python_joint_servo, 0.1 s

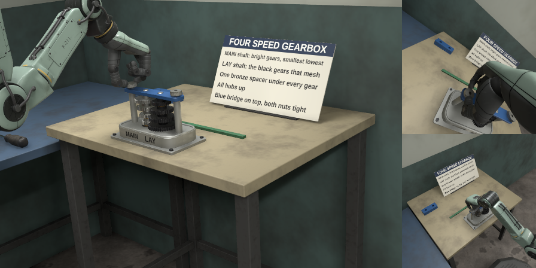R joints -13 -3 129 -11 -89 15, 514 82 136, 2 0 -100, 100 -9 2, 11, tips 20 35 129, 25 77 131, 8 52 83, -14 48 74. Torso joints 690. Base. Camera -427 -1104 494, 67 67 -32, 69 -72 -6
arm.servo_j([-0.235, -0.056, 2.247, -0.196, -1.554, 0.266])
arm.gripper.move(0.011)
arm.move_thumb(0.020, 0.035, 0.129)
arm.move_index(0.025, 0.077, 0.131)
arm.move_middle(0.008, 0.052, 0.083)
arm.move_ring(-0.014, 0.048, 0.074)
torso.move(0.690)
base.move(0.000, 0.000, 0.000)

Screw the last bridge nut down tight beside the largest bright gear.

arm.servo_j([-0.297, -0.045, 2.234, -0.331, -1.607, 0.440])
arm.gripper.move(0.000)
arm.move_thumb(0.024, 0.052, 0.121)
arm.move_index(0.027, 0.058, 0.121)
arm.move_middle(0.008, 0.052, 0.079)
arm.move_ring(-0.014, 0.049, 0.071)
